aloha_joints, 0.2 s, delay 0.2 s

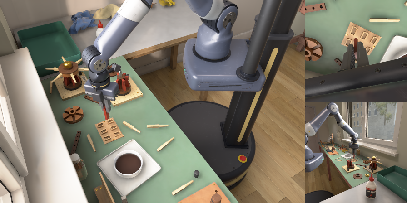R joints -34 55 76 2 51 -40, 481 292 98, -4 1 -100, -95 30 4, 8. Torso joints 464. Base. Camera 302 968 833, 1 -70 -72, -100 -2 1
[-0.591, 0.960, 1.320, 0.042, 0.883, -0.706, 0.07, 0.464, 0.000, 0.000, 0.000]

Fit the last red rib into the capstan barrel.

[-0.539, 0.932, 1.361, 0.034, 0.893, -1.057, 0.00, 0.464, 0.000, 0.000, 0.000]
